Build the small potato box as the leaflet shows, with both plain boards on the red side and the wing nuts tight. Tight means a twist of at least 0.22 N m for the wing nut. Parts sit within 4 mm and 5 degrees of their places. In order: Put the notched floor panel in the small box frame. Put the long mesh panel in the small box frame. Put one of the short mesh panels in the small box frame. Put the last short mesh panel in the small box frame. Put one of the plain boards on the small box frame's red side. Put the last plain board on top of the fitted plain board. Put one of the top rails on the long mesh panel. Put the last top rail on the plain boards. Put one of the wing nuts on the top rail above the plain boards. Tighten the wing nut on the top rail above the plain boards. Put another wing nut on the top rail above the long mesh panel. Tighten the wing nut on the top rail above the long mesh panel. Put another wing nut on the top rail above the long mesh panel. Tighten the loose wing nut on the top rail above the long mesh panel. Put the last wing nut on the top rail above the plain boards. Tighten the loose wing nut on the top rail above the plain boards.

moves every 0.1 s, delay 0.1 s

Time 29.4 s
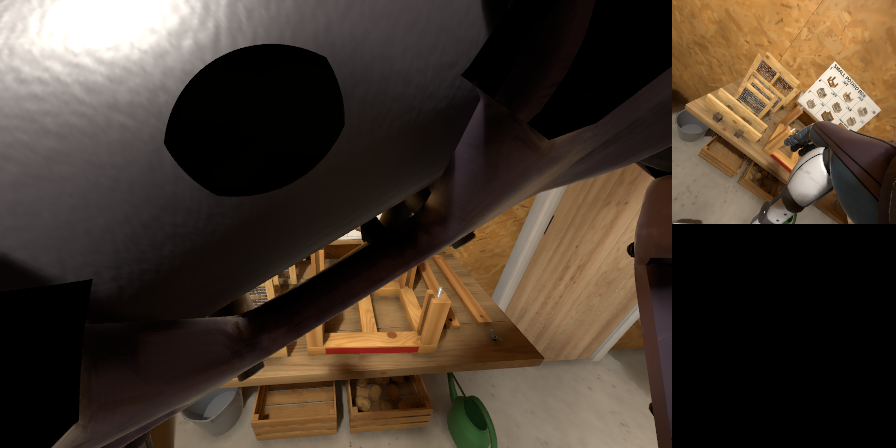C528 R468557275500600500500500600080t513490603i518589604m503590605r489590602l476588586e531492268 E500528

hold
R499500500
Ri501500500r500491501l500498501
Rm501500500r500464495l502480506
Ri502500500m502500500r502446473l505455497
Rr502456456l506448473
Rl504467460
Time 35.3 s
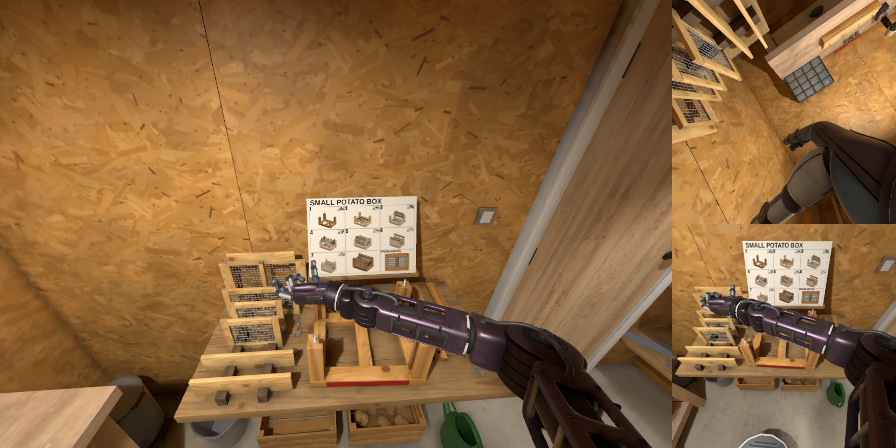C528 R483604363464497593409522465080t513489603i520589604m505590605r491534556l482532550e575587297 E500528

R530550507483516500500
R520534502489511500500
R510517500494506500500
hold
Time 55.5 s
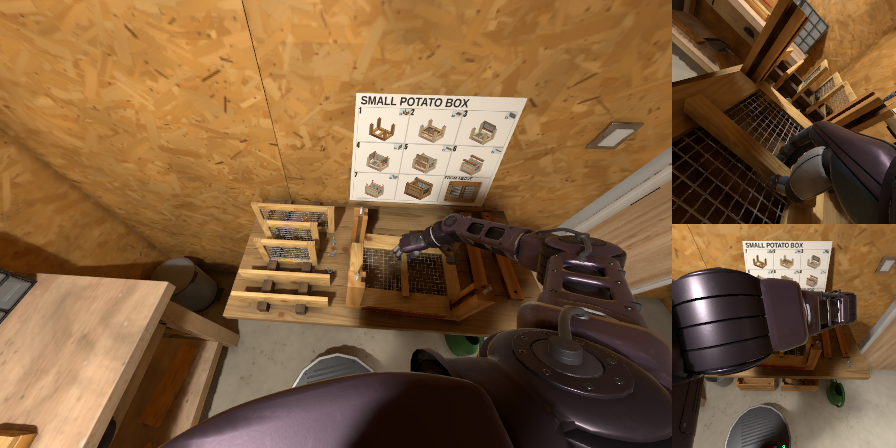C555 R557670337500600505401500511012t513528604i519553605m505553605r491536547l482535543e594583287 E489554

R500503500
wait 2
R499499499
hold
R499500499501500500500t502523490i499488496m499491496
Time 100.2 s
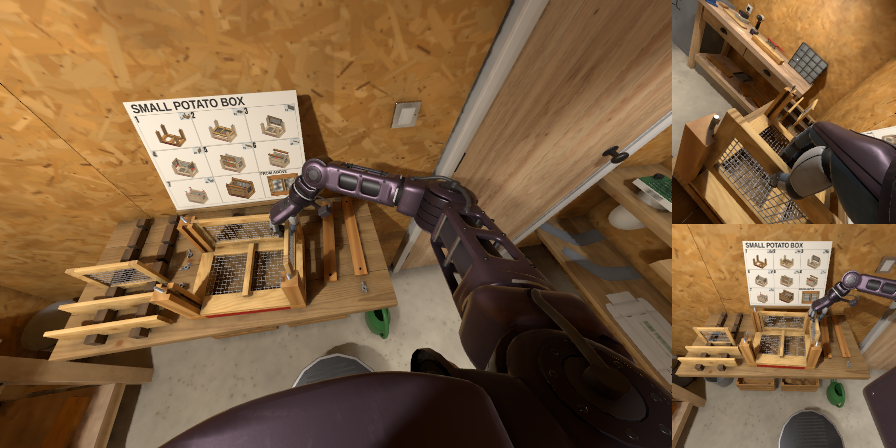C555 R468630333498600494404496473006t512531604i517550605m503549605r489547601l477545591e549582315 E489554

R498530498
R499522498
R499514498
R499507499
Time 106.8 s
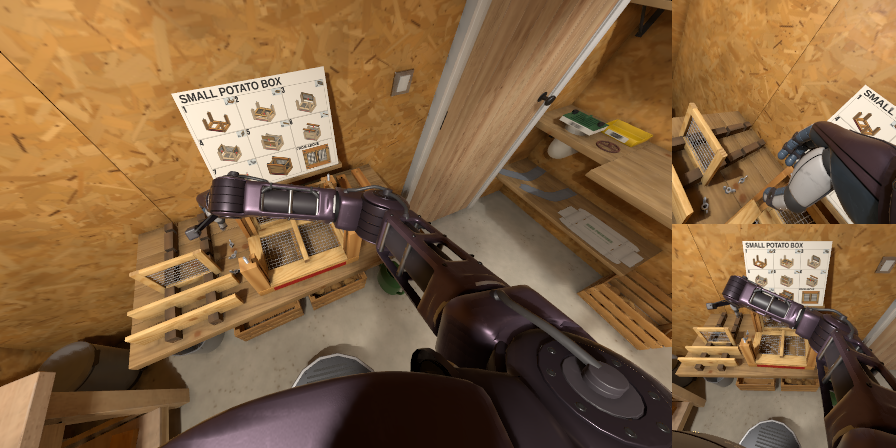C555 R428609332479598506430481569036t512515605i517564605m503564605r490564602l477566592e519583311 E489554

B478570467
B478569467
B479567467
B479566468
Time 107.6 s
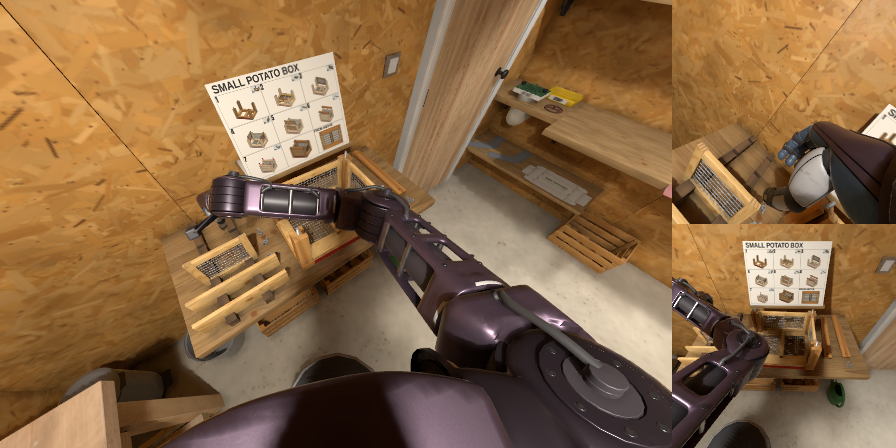C555 R428609332479598506430481569036t512515605i517564605m503564605r490564602l477566592e521583313 E489554

B483551475
B485546477
B487542479
B488538482
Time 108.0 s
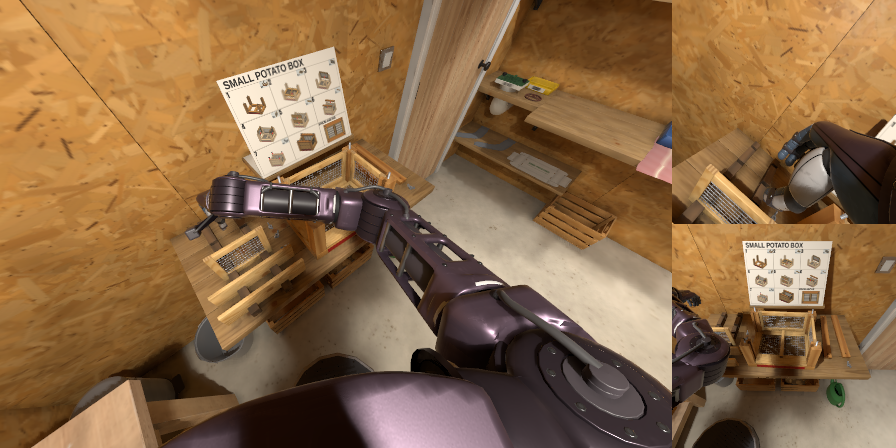C555 R428609332479598506430481569036t512515605i517564605m503564605r490564602l477566592e522583314 E489554

B489533484
B490527487
B492522490
B494517492
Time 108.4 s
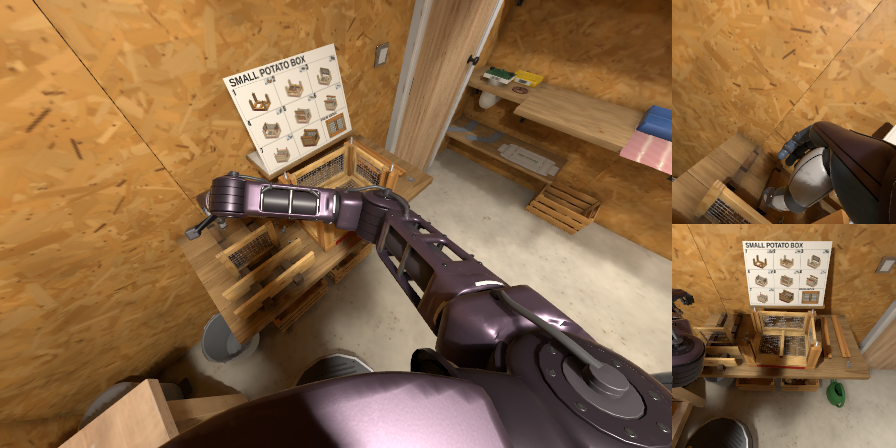C555 R429609332479598506430481569036t512515605i517564605m503564605r490564602l477566592e522583314 E489554

B497511494
B498505497
hold
hold
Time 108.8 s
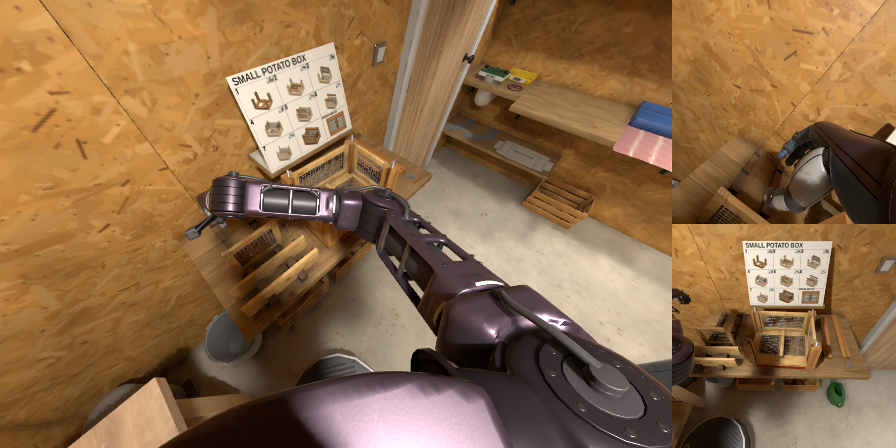C555 R428609332479598505430481569036t512515605i517564605m503564605r490564602l477566592e522583313 E489554

hold
hold
hold
R502511503501500500500t500498500i500502500m500502500r500502500l500502500
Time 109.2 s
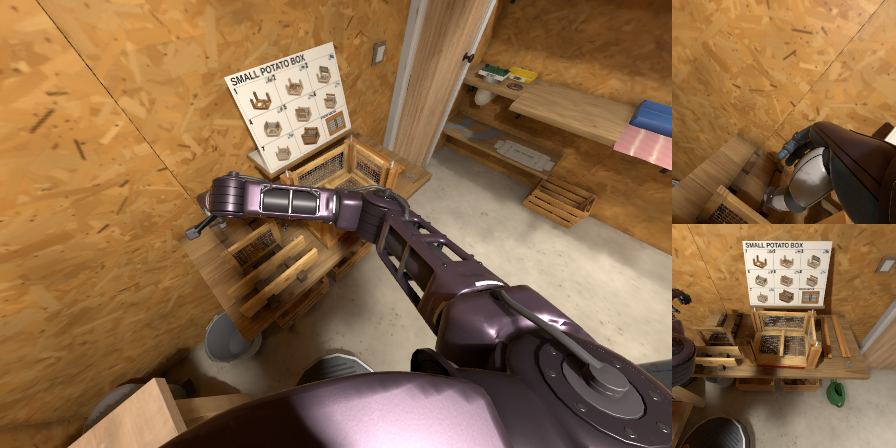C555 R428609332479598505430481569036t512515605i517564605m503564605r490564602l477566592e521583313 E489554

R506523508502501500500
R510534512502501501500
R512541514503501501500
R512540514503502501500
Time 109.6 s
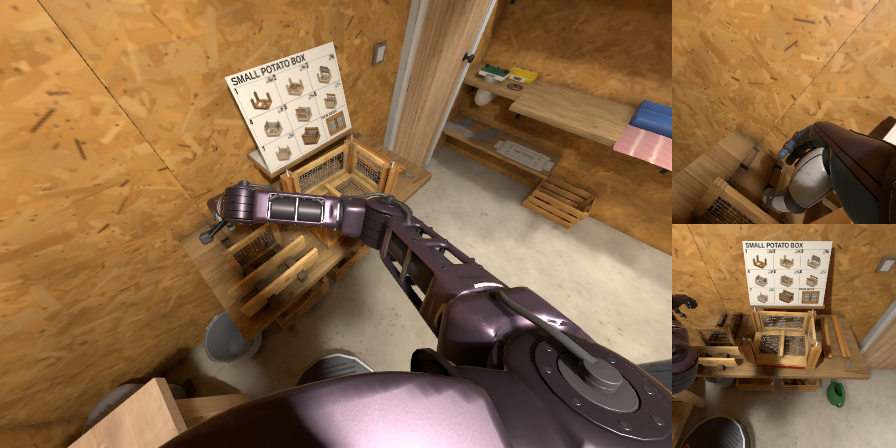C555 R432623337479597509431478569039t512513605i517565605m503566605r490566602l477568592e525590310 E489554

R510533512
R506525508502501500500
R504517505e503505497
R502508502501500501500e502501500
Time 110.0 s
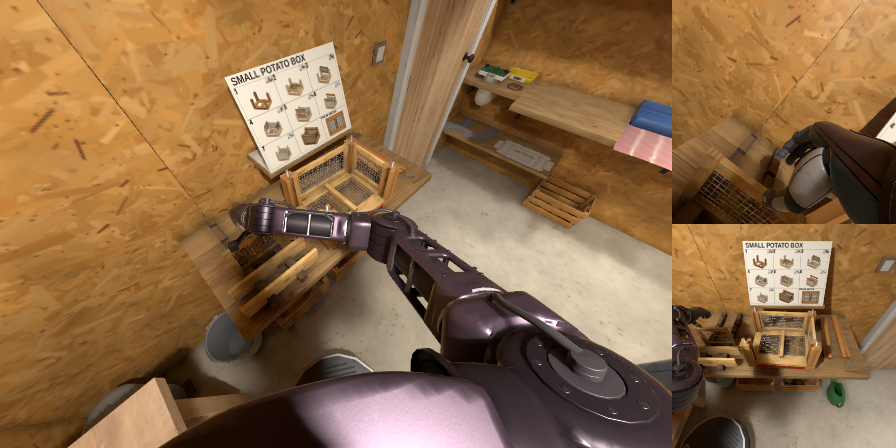C555 R435634341478597512432476570039t512513605i517565605m503566605r490566602l477568592e528594308 E489554

hold
hold
R499499498
hold
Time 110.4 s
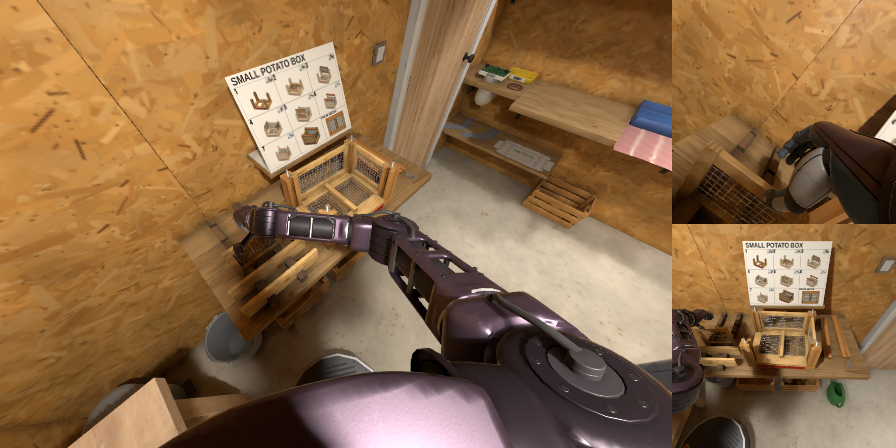C555 R436635342477597512432476570039t512513605i517565605m503566605r490566602l477568592e528594308 E489554

hold
hold
R499499499
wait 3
R497511501497500496500
R495522504493500493500
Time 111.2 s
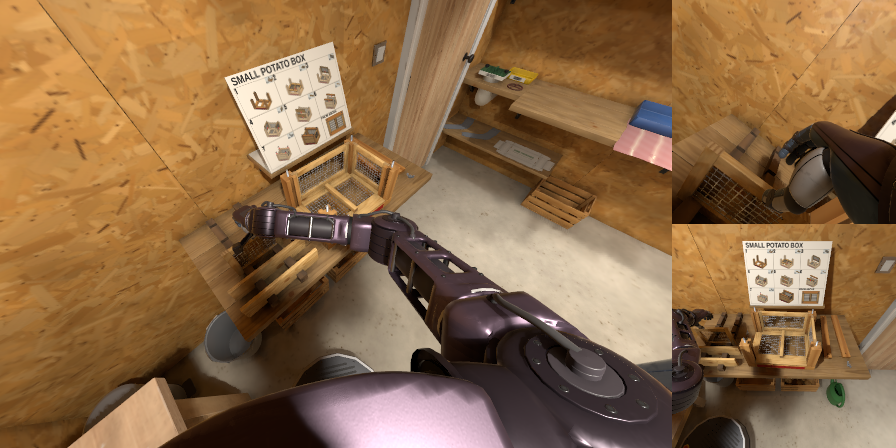C555 R435637342480597510432479570039t512513605i517565605m503566605r490566602l477568592e526594308 E489554

R494526506492500492500
R494527506492500491500
R495524504493500492500e473490498
R495518503494500494500e477488499
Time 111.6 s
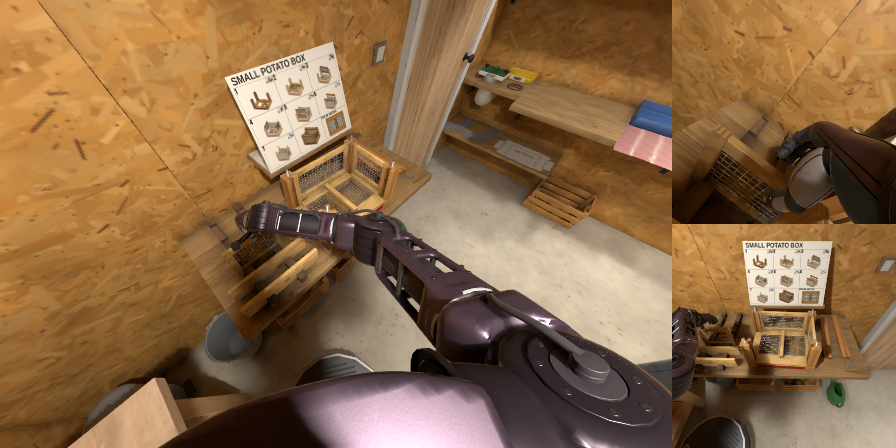C555 R433649344492600498430496571039t512513605i517565605m503566605r490566602l477568592e516591307 E489554

R498509502e486493499
hold
hold
hold
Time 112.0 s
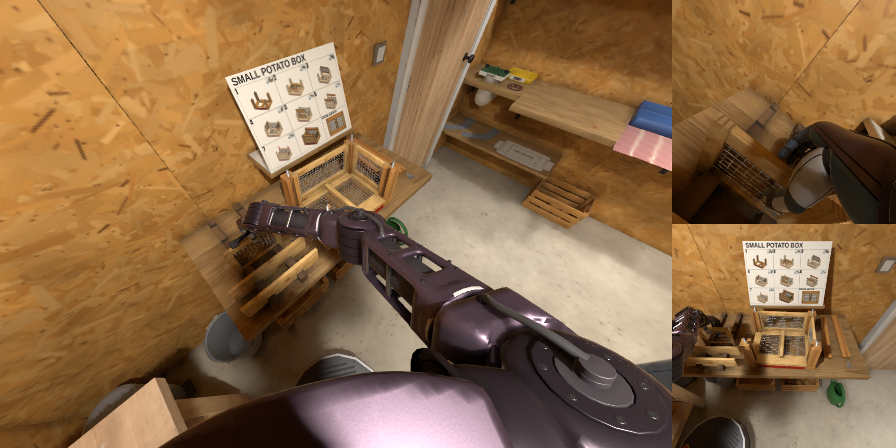C555 R433651345495600495430500572039t512513605i517565605m503566605r490566602l477568592e512589306 E489554

hold
R499500499
Rt500506500i500495500m500495500r500495501l500495500
hold
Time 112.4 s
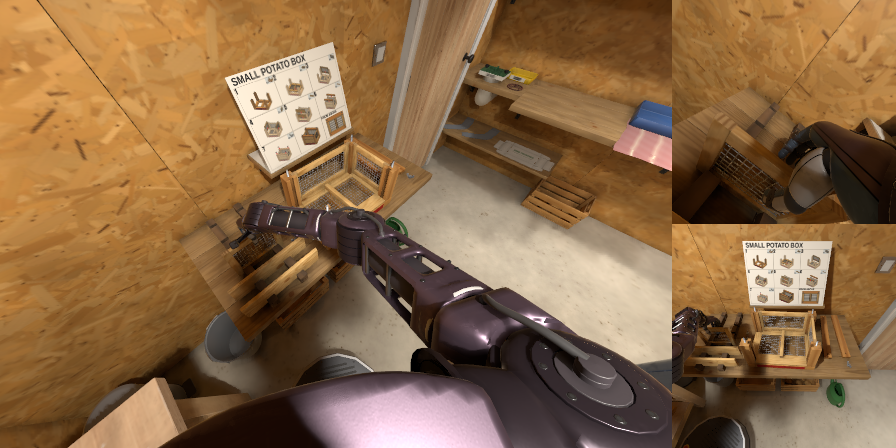C555 R433651345495600495430500572038t512514605i517565605m503565605r490565602l477567592e512589306 E489554

Ri500495500m500495500l500495500
Rt500505500i500495500m500495500r500494500l500495500
Rt500504500i500495500m500495500r500494500l500495500
Rt500504500i500495500m500495500r500494500l500495500
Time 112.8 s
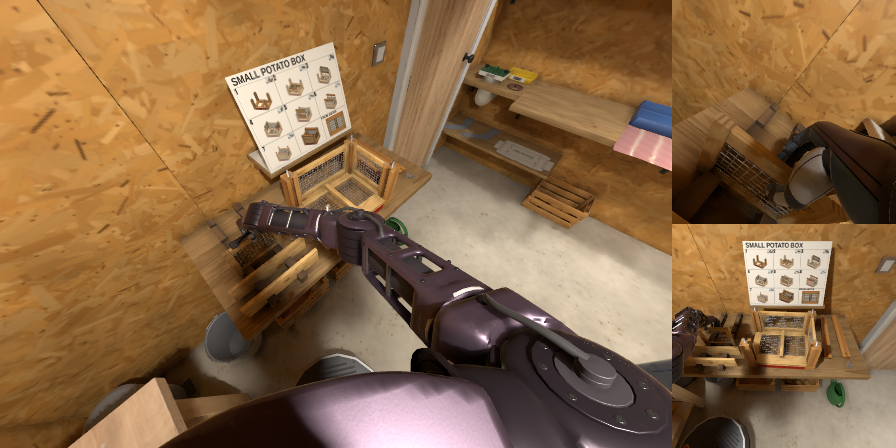C555 R433651345494600495430500572023t512521605i517557605m503557605r490557603l477559592e512589306 E489554

Rt500505500i500495500m500495500r500494500l500495500
Ri500495500m500495500r500494500l500495500
Rt500504500i500495500m500495500r500494500l500495500
Rt500505500i500495500m500495500r500494499l500495500
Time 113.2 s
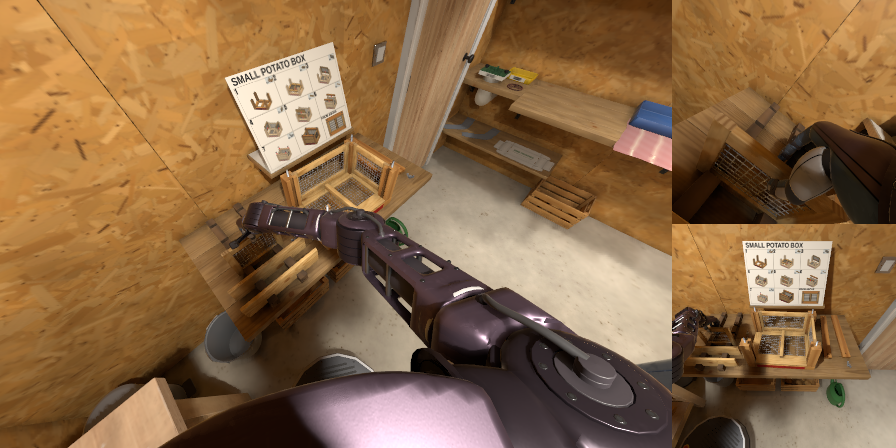C555 R433651345494600495430500572012t512526605i517551605m503551605r490550603l477553592e512589306 E489554

Rt500505500i500495500m500495500r500494499l500495500
Rt500501500i500494500m500495500r500499500l500495500
Ri500494500m500499500l500495500
Rt502516494i500494497m501497498r500497499l500495500
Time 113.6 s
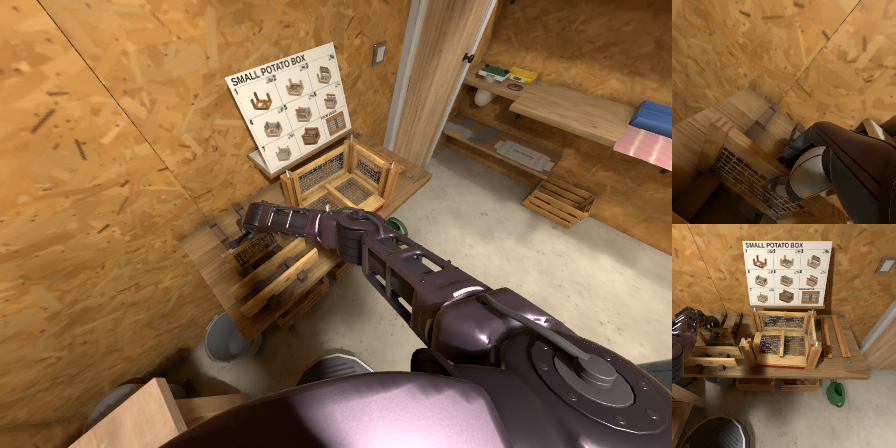C555 R433651345494600495430500572009t512525605i517547606m503548606r489548603l476548592e512589306 E489554

Rt504530487i499488494m501494497r500496498
Rt505539479i499483490m501491495r501494498l501498499
R500492499t505537480l502496499
R499479499500501500500
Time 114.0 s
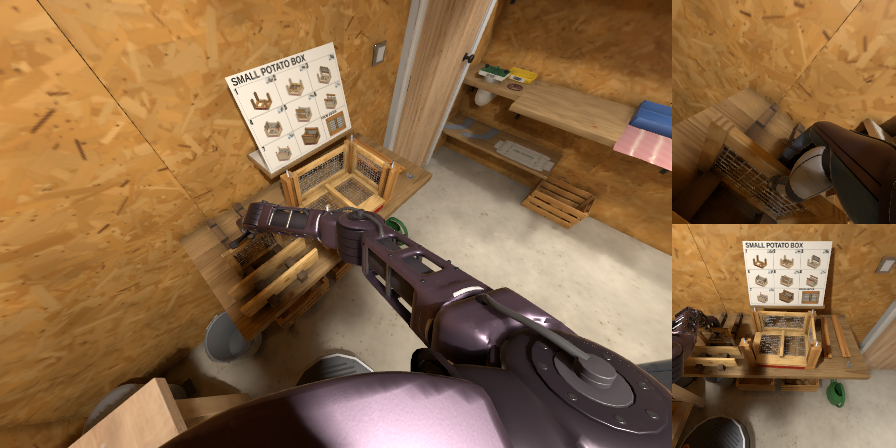C555 R433649345495600495430500571006t513528605i517547605m504547605r490547603l476546592e513589307 E489554

R500466500l501497499
R501457501l501496499
R502450502i500481491
R504445503t502533481i500478489m500490495l500499500e510472516
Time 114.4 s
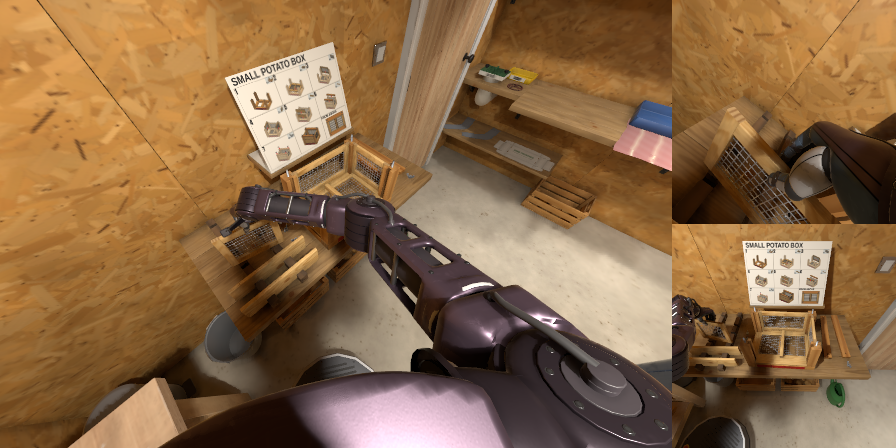C555 R433630346494600495431500572005t516531604i516550606m504547605r490545602l477543591e517582312 E489554

R506442504e510469516
R506441504t500532482i500476488e508470513
R508441503500498500500e510471511
R512442502502495501500e515470511
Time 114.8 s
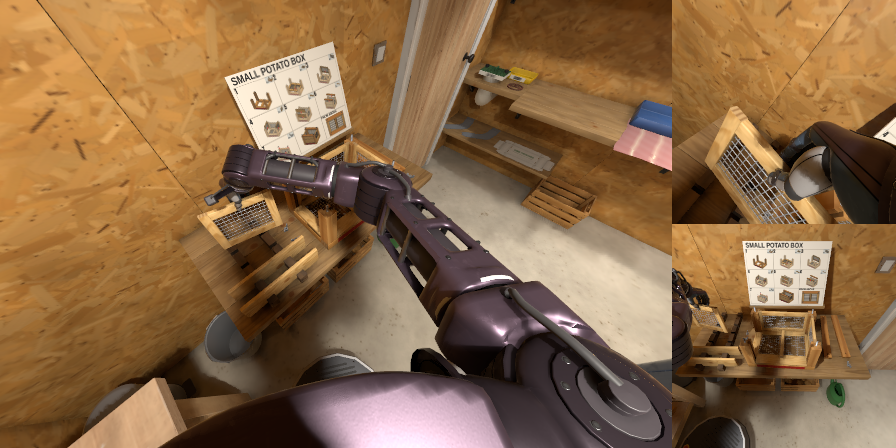C555 R436607348494600495430499571005t516531604i517550606m503547605r490545602l477543591e521569318 E489554

R520448499507488503500
R530456495512479507500
R537470492515473509500t499532482
R539486489516470509500
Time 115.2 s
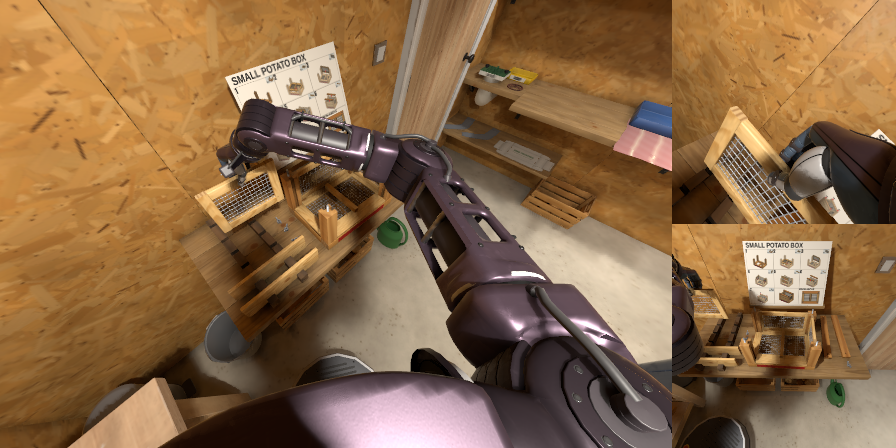C555 R450588346483598511412479542005t516531604i517550606m503547605r490545602l477543591e540563321 E489554

R536495488516471509500
R529499490514476508500
R522500492510481507500t498532482
R514501494507486505500
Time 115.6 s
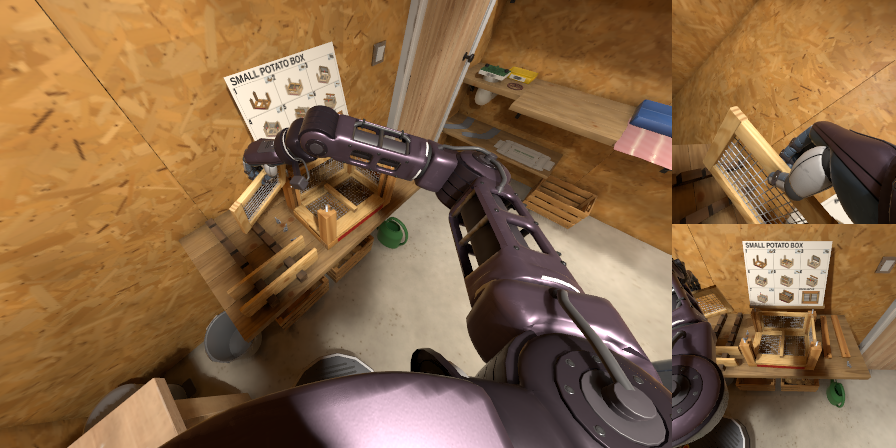C555 R460587343468592521407466509005t515531604i517550606m503547605r490545602l477543591e559567317 E489554

R508500496504492503500
R503500497502497501500
Rt497532482
hold
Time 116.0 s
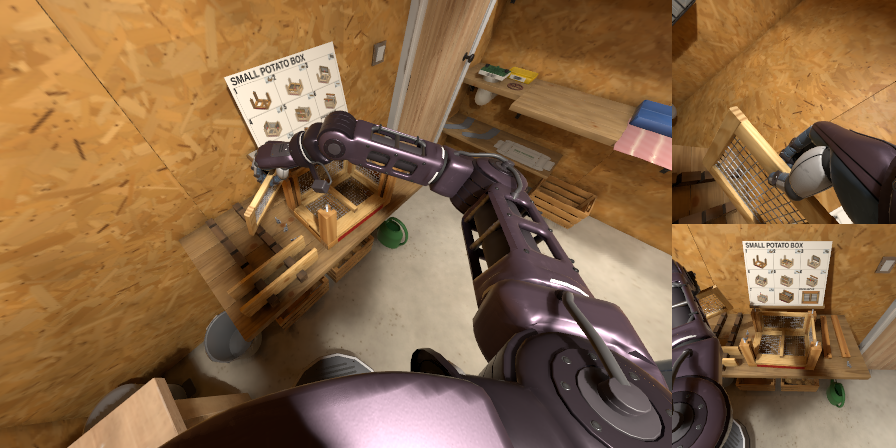C555 R463587342464591522407463500005t515531604i517550606m503547605r490545602l477543591e563568316 E489554

hold
R499499499 B501498501
B503494505
B505487512
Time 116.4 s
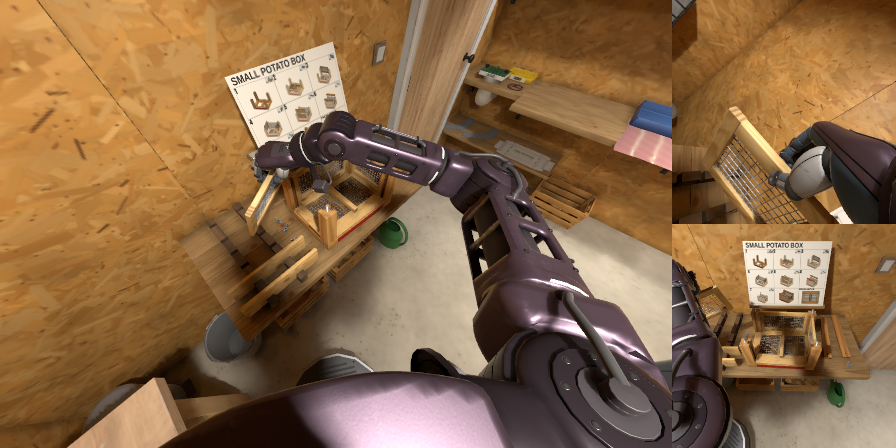C555 R463587343464591522407463501005t515531604i517550606m503547605r490545602l477543592e563568317 E489554

Rt497531483l501499500 B509479518
B512472524
B515467529
B518462534
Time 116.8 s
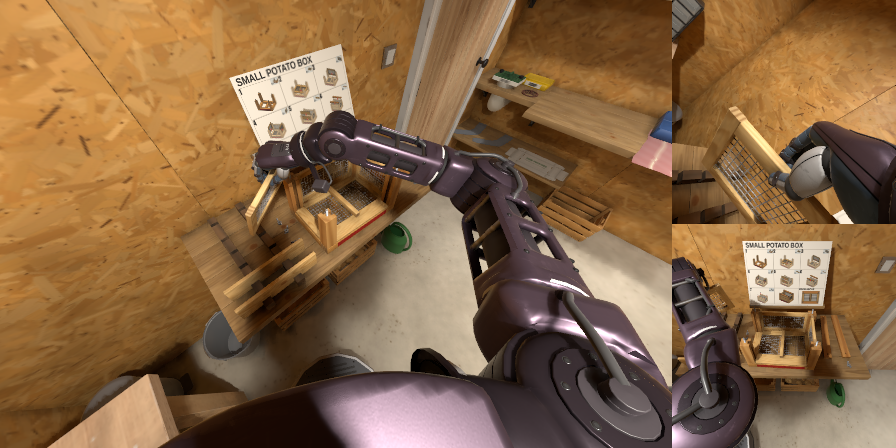C555 R463587343464591522407463501005t514531604i517550606m503547605r490545602l477543592e563568317 E489554

B520456538
Rt496531483 B522451543
B524448546
B526445548
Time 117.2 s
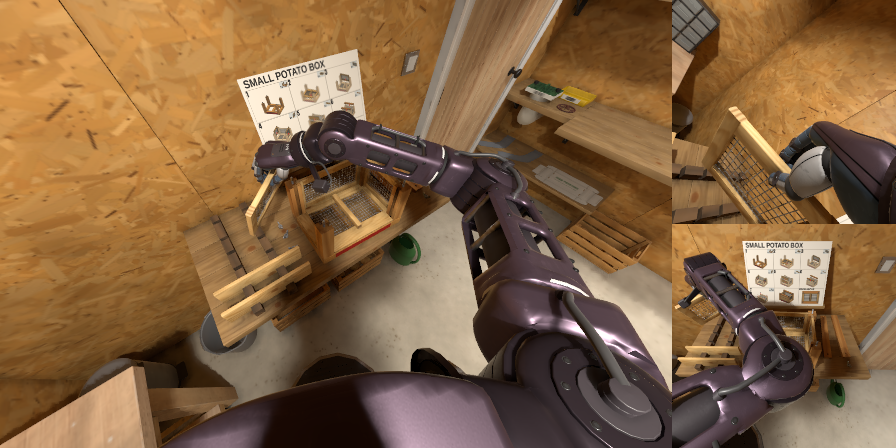C555 R463587343464591522407463501005t514531604i517550606m503547605r490545602l477543592e562568314 E489554

B527443549
B528441552
B529440553
B529441553
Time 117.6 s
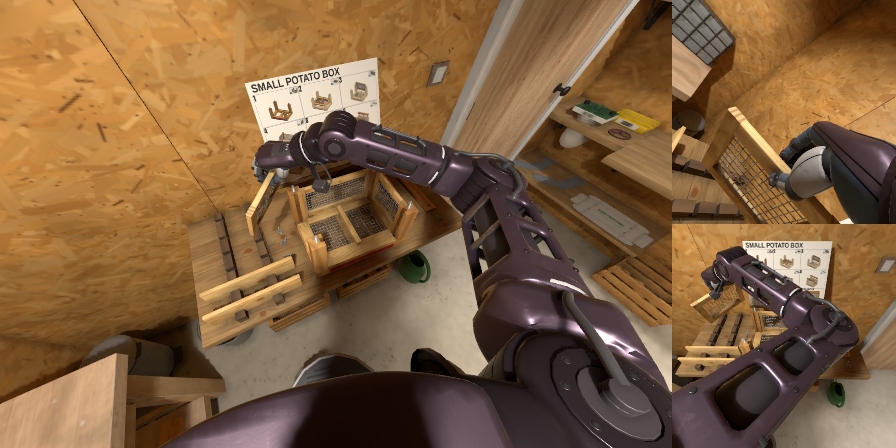C555 R463587343464591522407463501005t514531604i517550606m503547605r490545602l477543592e563568317 E489554

Rt495531483l502499499 B528442552
B526444549
B525446547
B524449544
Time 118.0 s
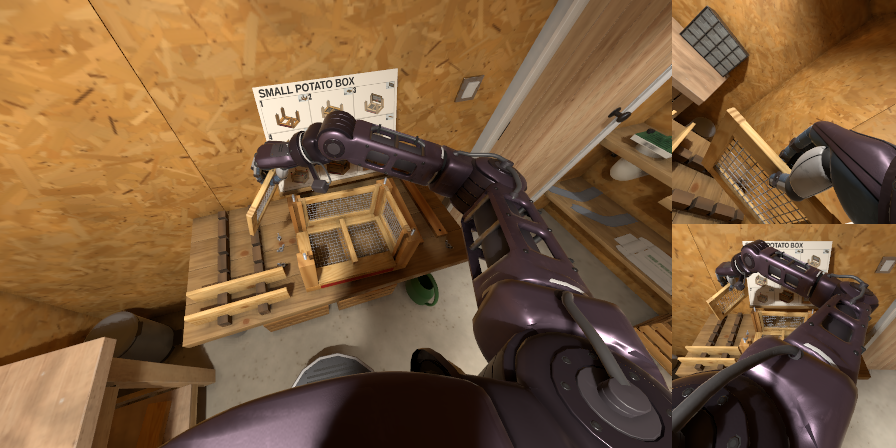C555 R463587343464591522407463501005t513530604i517549606m503547605r490545602l478543591e561568314 E489554

B522453541
B520457538
B517463532
B514469527
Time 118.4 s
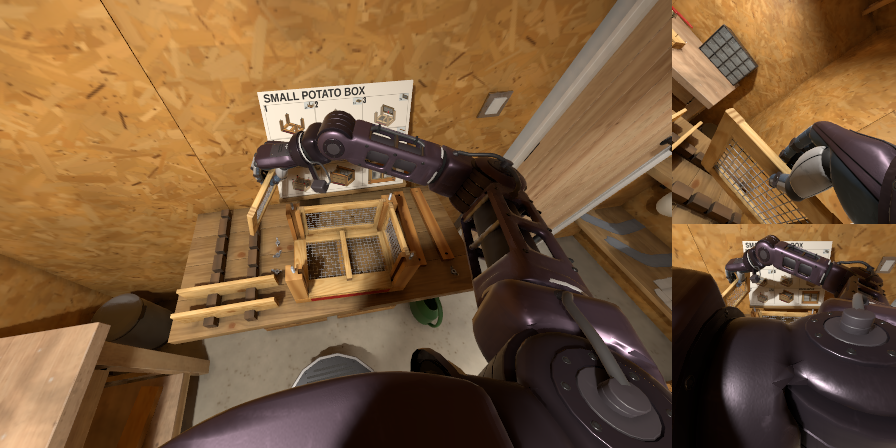C555 R462587342464591522407463501005t513530604i517549605m503547605r490545602l478543591e562568316 E489554

B511476521
B508482516
B505489510
B501496504
